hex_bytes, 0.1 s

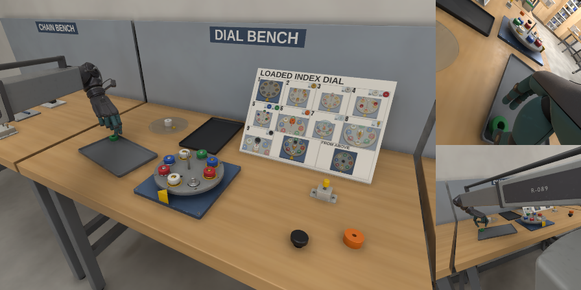R -415 447 926, 0 100 0, 68 0 -73, 41, tips 15 20 122, 24 76 123, 6 76 123, -9 32 79, -18 32 70. Base. Camera 494, -1 50 87, 100 3 0

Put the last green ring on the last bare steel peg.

81280282C7FE8018298BE800800800800800800800800800800800800800800800800800800
